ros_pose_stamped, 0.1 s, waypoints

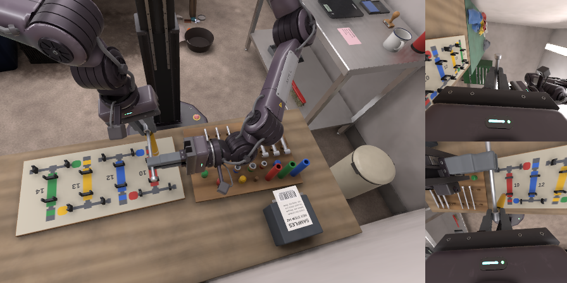R 438 -81 1023, 0 24 -97, 0 -97 -24, 17. L 532 -78 1024, 0 -100 0, 0 0 100, 7. Base. Camera 754 -50 1522, -44 21 -87, 23 97 11
right_pose: {position: {x: 0.4378, y: -0.0807, z: 1.0226}, orientation: {x: -0.993, y: 0.000, z: 0.002, w: 0.119}}
right_gripper: {position: 0.0170}
left_pose: {position: {x: 0.5318, y: -0.0778, z: 1.0236}, orientation: {x: 0.708, y: 0.001, z: -0.001, w: 0.706}}
left_gripper: {position: 0.0067}
base: {forward: 0.0000, left: 0.0000, turn_left: 0.000}

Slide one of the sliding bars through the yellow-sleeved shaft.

right_pose: {position: {x: 0.4382, y: -0.0811, z: 1.0240}, orientation: {x: -0.993, y: 0.000, z: 0.002, w: 0.120}}
right_gripper: {position: 0.0000}
left_pose: {position: {x: 0.5279, y: -0.0773, z: 1.0242}, orientation: {x: 0.708, y: 0.001, z: -0.001, w: 0.706}}
left_gripper: {position: 0.0000}
base: {forward: -0.0004, left: 0.0002, turn_left: 0.000}
